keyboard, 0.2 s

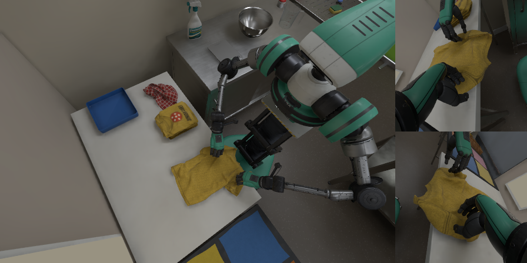R 167 1058 391, -6 100 -8, 14 -7 -99, 32, tips 15 23 124, 21 70 125, 4 70 125, -12 70 121, -27 73 109. L 315 1070 218, -7 100 -3, 89 5 -46, 31, tips 15 -24 125, 21 -70 126, 4 -70 126, -12 -70 122, -28 -73 109. Base. Camera 1916, 5 90 43, 100 -5 0

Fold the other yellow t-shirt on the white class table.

R> f1 x1 L> f1
